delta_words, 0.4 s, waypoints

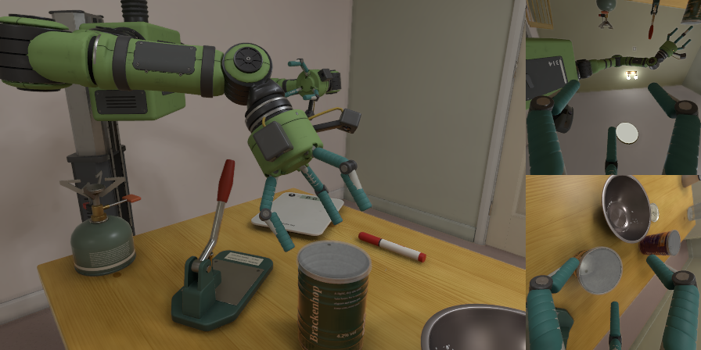R 79 192 397, 45 77 -45, 55 -63 -55, 101. L 70 62 1014, -63 -1 -77, 67 50 -55, 102. Camera 362, -1 30 96, 100 2 0

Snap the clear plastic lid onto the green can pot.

R right 5 down 7 near 5 tipaway 3 tipleft 3 close 79 L right 0
